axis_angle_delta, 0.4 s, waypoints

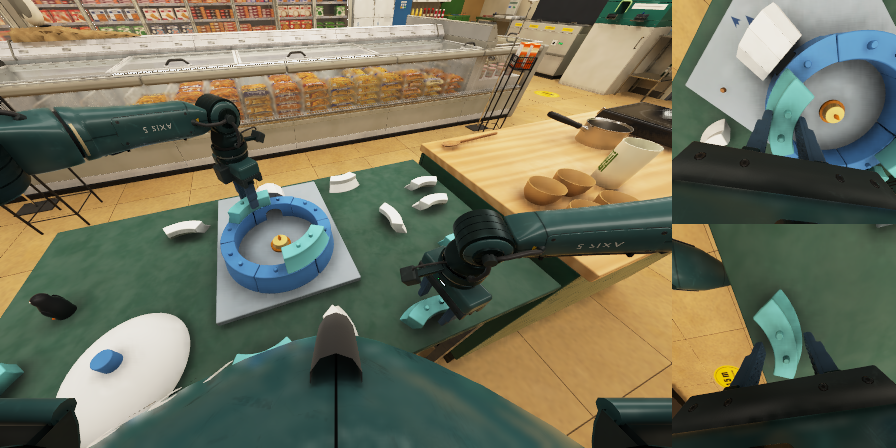R 310 -199 41, 0 -1 -100, 93 37 0, 54. L 554 223 113, 0 0 -100, -65 -76 1, 32. Base. Head 0 46. Camera 110 0 481, 70 0 -72, 0 -100 0

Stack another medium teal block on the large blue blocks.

right position: 0.0 0.0 0.0; rotation: 0.01 -0.03 -1.00 0.3; gripper: 1.1
left position: 0.0 0.0 -0.1; rotation: 0.72 0.68 0.14 0.1; gripper: 0.0
base: 0.0 0.0 0.0
